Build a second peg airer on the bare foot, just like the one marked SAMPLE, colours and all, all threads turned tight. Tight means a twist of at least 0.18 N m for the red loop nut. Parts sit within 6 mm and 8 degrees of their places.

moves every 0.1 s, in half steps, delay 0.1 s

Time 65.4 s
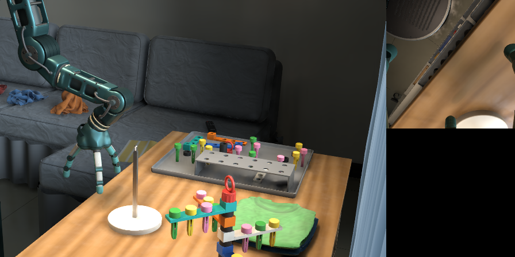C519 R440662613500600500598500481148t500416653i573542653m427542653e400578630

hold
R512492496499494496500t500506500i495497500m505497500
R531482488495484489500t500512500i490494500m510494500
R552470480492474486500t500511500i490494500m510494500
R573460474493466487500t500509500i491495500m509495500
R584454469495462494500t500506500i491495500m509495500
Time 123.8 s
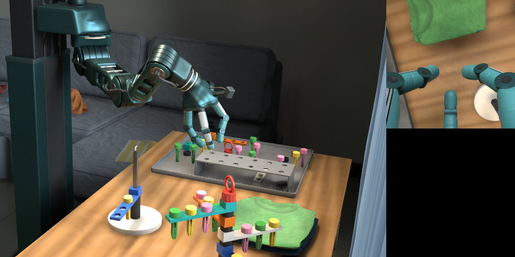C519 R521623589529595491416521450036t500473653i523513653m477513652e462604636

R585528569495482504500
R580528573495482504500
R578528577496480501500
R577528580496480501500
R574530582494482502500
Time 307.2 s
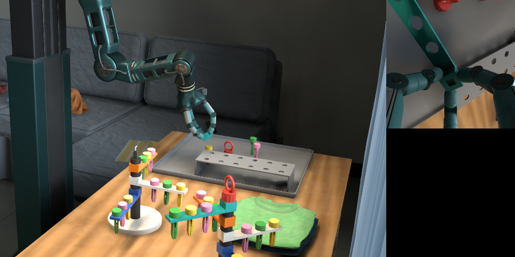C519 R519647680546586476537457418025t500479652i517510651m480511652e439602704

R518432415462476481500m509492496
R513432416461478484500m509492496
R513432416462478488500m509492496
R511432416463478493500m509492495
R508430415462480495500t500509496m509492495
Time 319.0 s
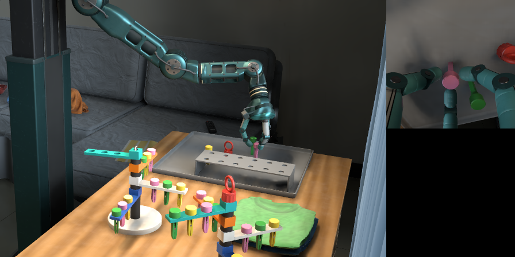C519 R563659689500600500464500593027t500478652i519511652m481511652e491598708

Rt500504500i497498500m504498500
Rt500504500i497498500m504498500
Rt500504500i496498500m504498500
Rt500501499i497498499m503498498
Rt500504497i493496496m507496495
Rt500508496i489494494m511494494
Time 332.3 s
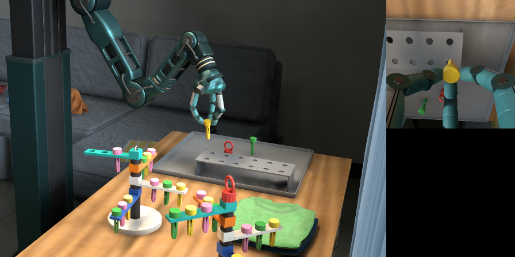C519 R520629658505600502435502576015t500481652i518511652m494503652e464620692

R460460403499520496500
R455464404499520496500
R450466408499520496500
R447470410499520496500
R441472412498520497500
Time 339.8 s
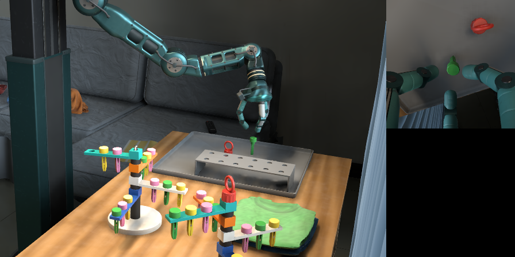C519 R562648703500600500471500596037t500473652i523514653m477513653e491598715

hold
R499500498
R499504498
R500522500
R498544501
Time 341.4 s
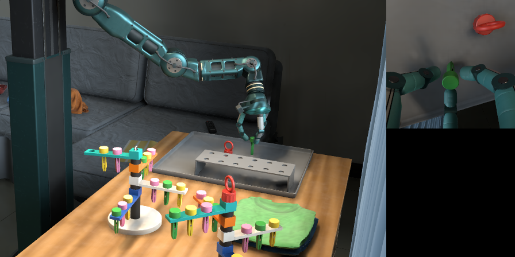C519 R562659704500600500471500596029t500476652i520511653m481511653e490599716

Rt500505500i495497500m505497500
Rt500506500i495497500m505497500
Rt500502499i498499499m502499499
Rt500505497i494496496m506496496
Rt500508496i489494494m511494494
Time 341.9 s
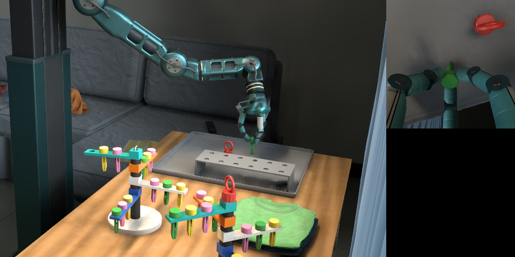C519 R562659704500600500471500596020t500480654i515509654m485509654e490599716

Rt500510495i488493493m512493493
Rt500509496
Ri489494494
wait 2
R495478486
R488456469
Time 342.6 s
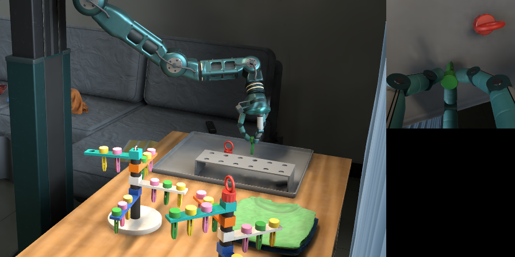C519 R561659704500600500471500596018t500481652i514508652m486508652e490599716

R475450442502502499500
R461452419502504499500
R455454407502506499500
R452454406502506499500
R449456409502504499500
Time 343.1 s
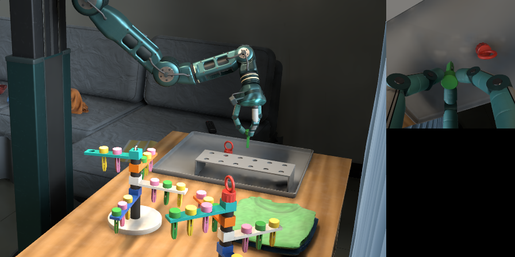C519 R554647688502600501473500596018t500481652i514508652m486508652e485606708

R444456412500504497500
R441458415500506497500
R441458415500506497500
R436460415500504497500
R435462417500504497500
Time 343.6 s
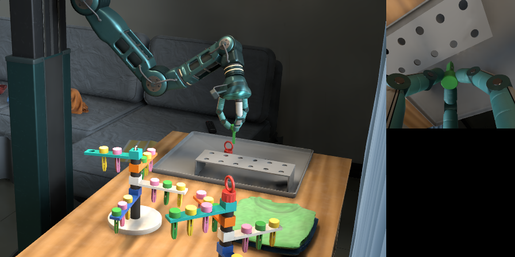C519 R539635664505600502478499598018t500481652i514508652m486508652e478611695

R431462419499506498500
R430464420499506498500
R425466421500506497500
R424468422500506497500
R425468424498506497500
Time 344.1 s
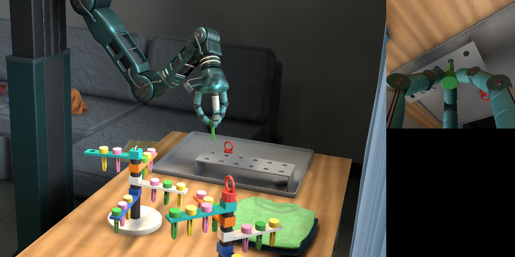C519 R520625642508600502483500598018t500481652i514508652m486508652e471612683

R423470425498506497500
R419472425498506497500
R417474427498506497500
R416478428496506498500
R414480429496506498500
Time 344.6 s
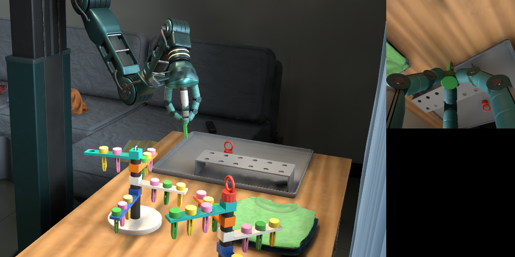C519 R499617622512599499488502599018t500481652i514508652m486508652e461612670

R414482432496506498500
R412484433496508498500
R409486435496508498500
R405488438496506498500
R405492440496506498500
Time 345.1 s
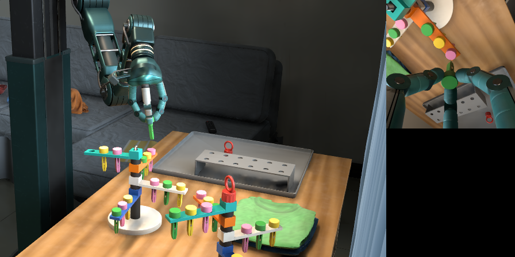C519 R476613604514599495494505600018t500481652i514508652m486508652e449610658

R403492444493506497500
R401494448493506497500
R402496453494506499500
R413498462496506501500
R433498472496504501500
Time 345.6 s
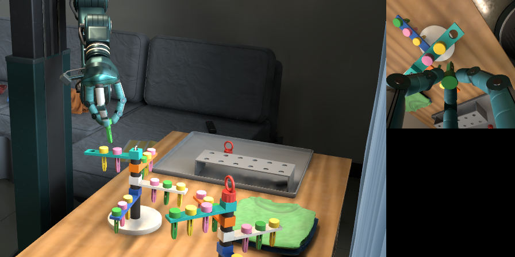C519 R450611589516598490500510600018t500481652i514508652m486508652e433609651

R464500484
R489500495
hold
hold
hold
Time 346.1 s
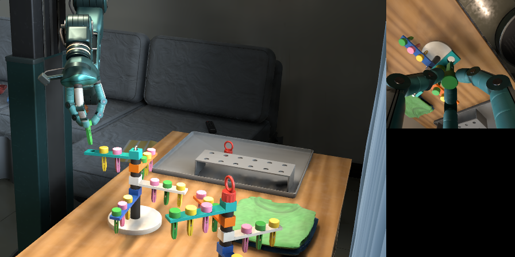C519 R440611585515598488501512599018t500481652i514508652m486508652e428608650

R501508502497500500500
R501516502
R503522500497500500500
R504526499
R506536498
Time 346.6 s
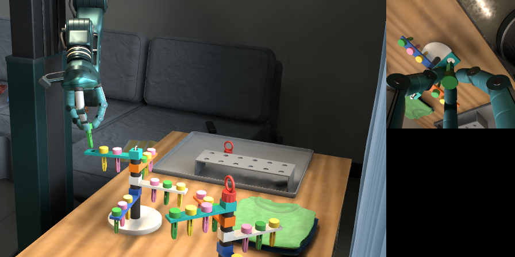C519 R441614585516598487501513599018t500481652i514508652m486508652e428610652

R506542495
R508546494
R508544494
R505528496
R502510499
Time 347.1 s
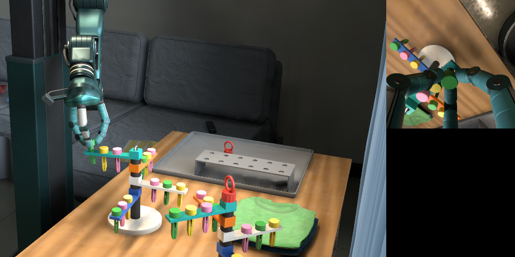C519 R442625584516598487501513599018t500481652i514508652m486508652e428615658

hold
hold
R498500501t500506497i492496496m509495495
Rt500502499i497498499m503498499
Rt500499500i501500500m499500500
R500500500t500499500m499501500
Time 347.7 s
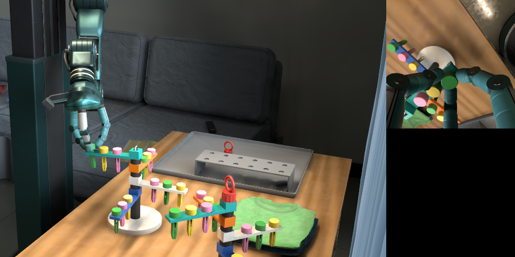C519 R443626584516598486501514599019t500480652i515509653m486508653e428616659

R503498500t500498500i501501500m499501500
R505492504t500498500i502501500m498501500
R513478508t500495500i506503500m494504500
R527470513503502500500t500490500i510506500m489506500
R557474521504502499500i510506500m490506500
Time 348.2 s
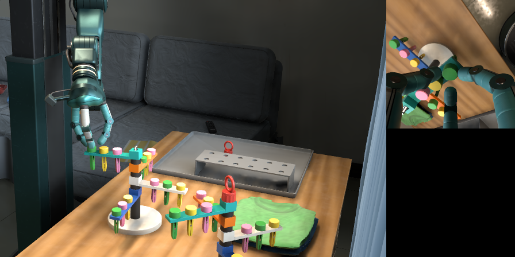C519 R444623585515598486502513599029t500475652i519511653m481511653e429615658

R590484529507500500500
R606492537507500500500
R608496543506502501500
R604496548506502501500
R601498550507502503500
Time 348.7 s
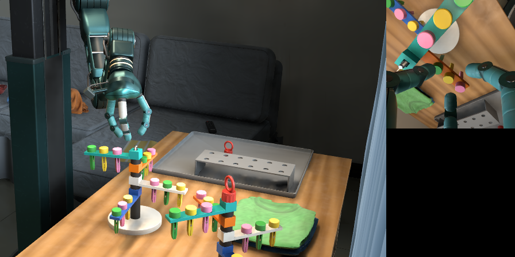C519 R469620594515598491503508600047t500468652i528516653m473516653e442613658

R599500554507500503500
R595502560507500503500
R591506565
R589508569504502502500
R586512574505502504500
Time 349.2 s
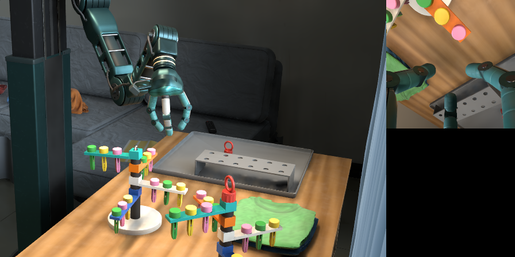C519 R494621610513599496504503600047t500468652i528516653m473516653e457611665

R582514576505502504500
R576516581
R573518583502500503500
R568524587504500505500
R565526589504502505500
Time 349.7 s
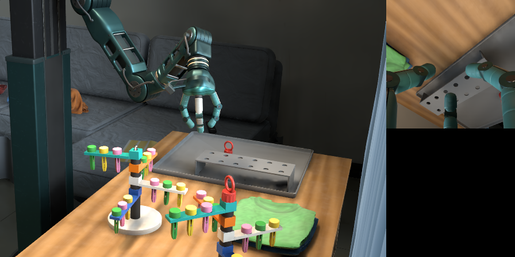C519 R515625631509600499505500600047t500468652i528516653m473516653e469611677

R560528593502502503500
R554530594502502503500
R548534596502502503500
R543538597502502503500
R539540598501500504500
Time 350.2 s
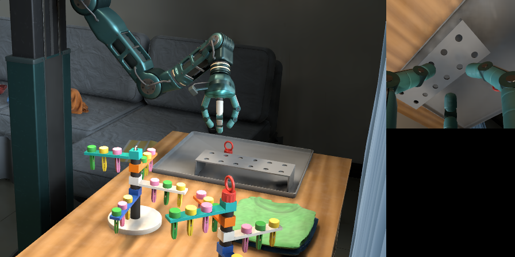C519 R530633657506600501507499600047t500468652i528516653m473516653e475612691

R534542599501500504500
R530544599500502503500
R526546600500502503500
R520548602500502503500
R516546597500502503500
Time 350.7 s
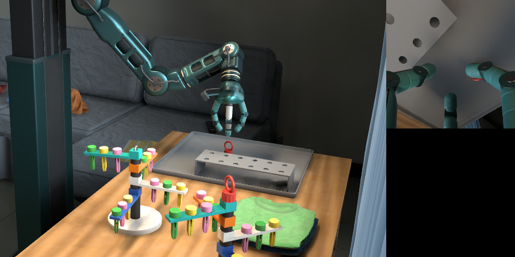C519 R538645683502600500508500600047t500468652i528516653m473516653e478613705

R511542583500500503500
R510532565501500502500
R506518535
hold
R500500500500500500500
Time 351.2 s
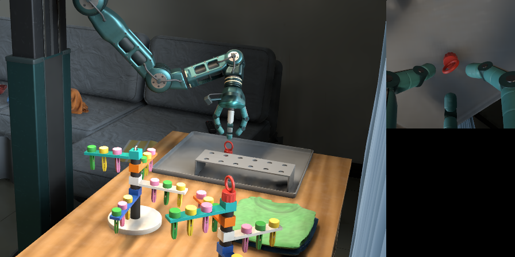C519 R541654700500600500509500600047t500468652i528516653m473516653e478612714

hold
hold
R500522500
R500544500
R497554500
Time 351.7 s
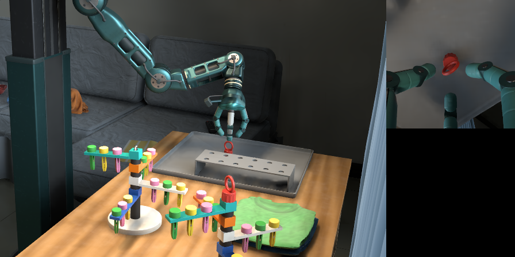C519 R541657700500600499509500600047t500468652i528516653m473516653e478612714

R500552500
R500550500
R500544500
R500528500
hold
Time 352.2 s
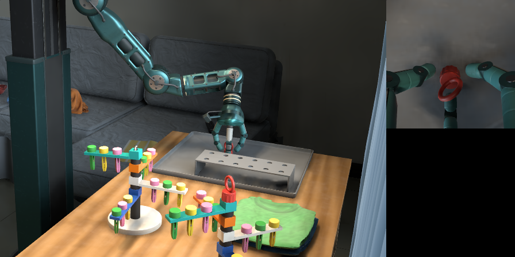C519 R541670700500600500509500600047t500468652i528516653m473516653e476614714

hold
hold
Rt500505500i495497500m505497500
hold
Rt500505500i495497500m505497500
Rt500505500i495497500m505497500
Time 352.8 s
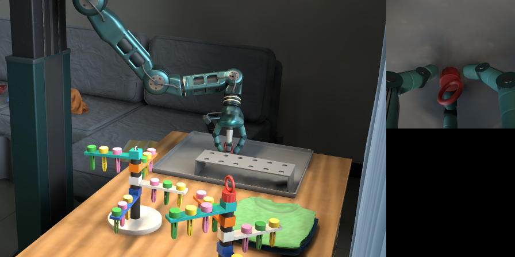C519 R541670700500600500509500600038t500473652i524514653m476514653e476614714

Rt500505500i495497500m505497500
Rt500505500i495497500m505497500
Rt500505500i495497500m505497500
Rt500505500i498499500m505497500
Rt500504498i494496497m506496497
Rt500509495i487493493m512493493
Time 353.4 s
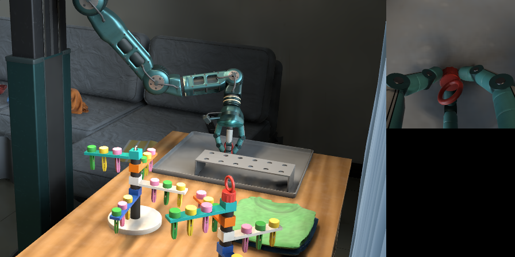C519 R541670700500600500509500600025t500479653i519511653m482510654e476614714

Rt500513493i482490490m517490489
Rm516491491
Ri484491491
hold
hold
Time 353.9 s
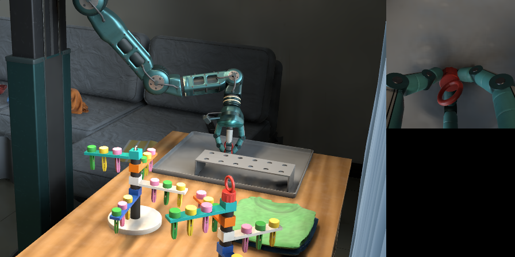C519 R541670700500600500509500600023t500479652i517510652m484509652e476614714

R502476489
R501452474
R502438449500498500500
R500436426500496500500
R498436412500494500500
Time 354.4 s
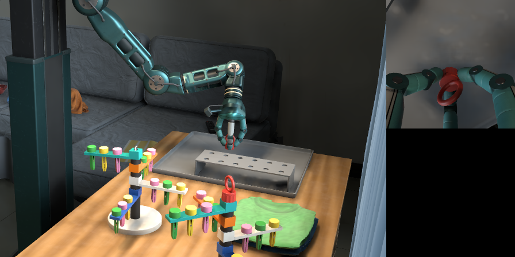C519 R541660692500600500508500600023t500479652i517510652m484509652e477614712

R496436409
R494438410500496500500
R491440410500496500500
R485444407500494500500
R482446407
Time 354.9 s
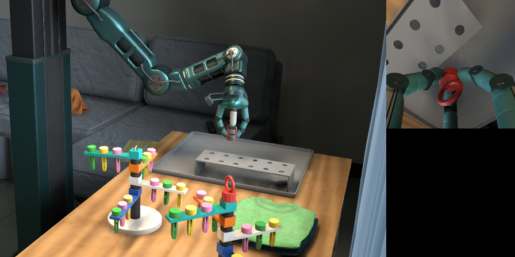C519 R539643668501600500504500600023t500479652i517510652m484509652e479610700

R476450406498496501500
R474450406498496501500
R469456406500494500500
R465458407i485490492m515491492
R460460408497496500500
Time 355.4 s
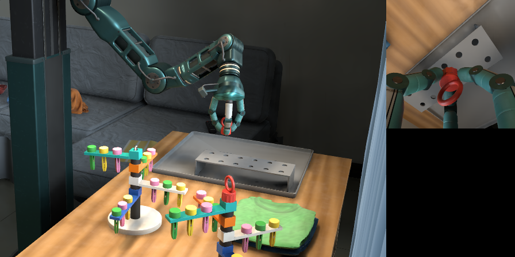C519 R532631643500600500499500600023t500479652i517510652m484509652e480606686

R455462407497496500500
R451466409500494500500i485490492m515491492
R447468410500494500500i485490492m515491492
R443472411i485490492m515490492
R438476414499496498500i485490492m515490492
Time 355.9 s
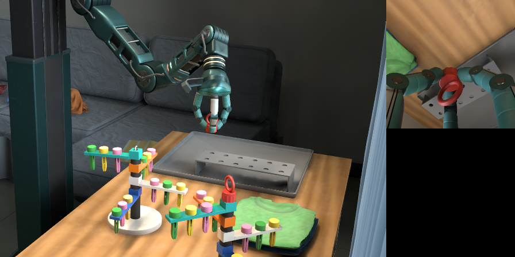C519 R519621618500600500495500600023t500479652i517510652m484509652e476601671

R435478417499494498500i485490492m515490492
R431480419498496501500i486490492m515490492
R426482422498496501500i486490492m515490491
R423486425i486490492m515490491
R420490427500496500500i486490492m515490492
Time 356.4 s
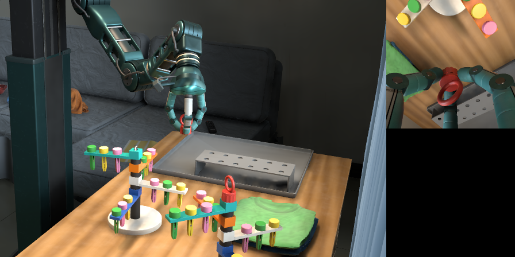C519 R501616597500600499491501600023t500479652i517510652m484509652e467598657

R417490429499494498500i486490492m514490492
R413492435499494498500i486489492m514490492
R414494439498496501500i486489492m514490492
R425498451498496501500i486489492m514490492
R441498463i486489492m514490492
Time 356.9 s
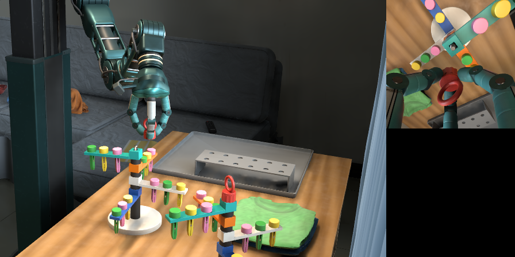C519 R478614579500600499486501599023t500479652i517510652m484509652e454595647

R469498481i486489492m514490492
R490498493i486489492m514490492
Ri486489492m514490492
Ri486489492m514490492
R501502502i486489492m514490492
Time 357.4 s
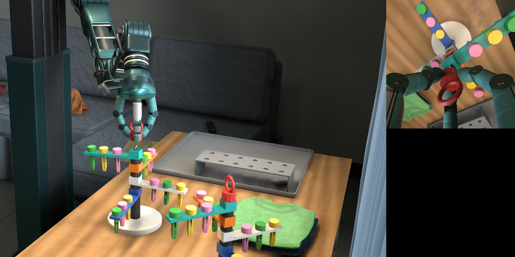C519 R472614575500600499486501599023t500479652i517510652m484509652e449594644

R500508503502500499500i486489492m514490492
R500512503503500498500i486489492m514490492
R498518501503500498500i486489492m514490492
R500522500i486489492m514490492
R500522500i486489492m514490492
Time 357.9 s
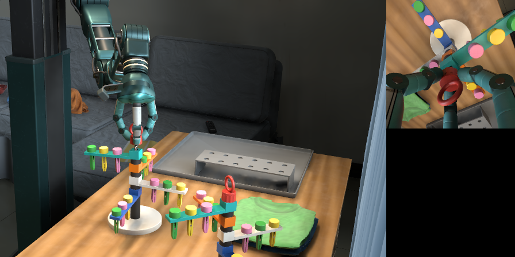C519 R472617575502600500486500599023t500479652i517510652m484509652e448595644

R500518500i486489492m514490492
R500512500i486489492m514490492
Ri486489492m514490492
Ri486489492m514490492
Ri486489492m514489492
R500502500500502500500i486489492m514489492
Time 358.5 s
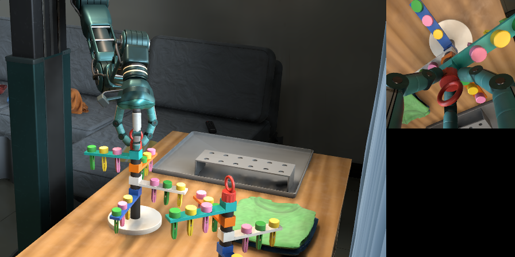C519 R472620575502600500486500599023t500480652i517510652m484509652e448596645

R500502500500514500500i486489492m514489492
R500502500500532500500i487489492m514489492
R501502502502552499500i487489492m514489491
R501502502500566500500i487489492m514489491
R501502502500572500500i487489492m514489491
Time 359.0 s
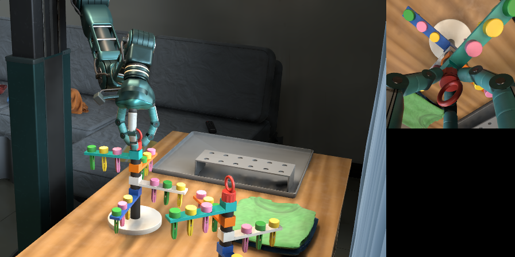C519 R472620575503600500514500599023t500479652i517510652m484509652e450596645

R501502502500574500500i487489493m514489492
R503502500501574502500i487489493m514489492
R503502500501574502500i487489493m514489492
R501502502500574500500i487489493m514489492
R501502502500574500500i487488492m514489492
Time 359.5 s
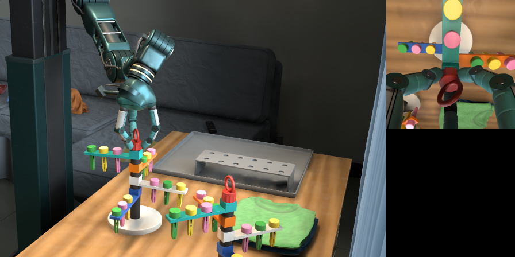C519 R472620575502600498573500568023t500479652i517510652m484509652e456588643

R503502500500574500500i487488493m514489492
R503504500500570500500i487488493m514489492
R503502500500558500500i488488493m514489492
R501502502502542499500i488488493m514489492
R501502502502522499500i488488493m514489492
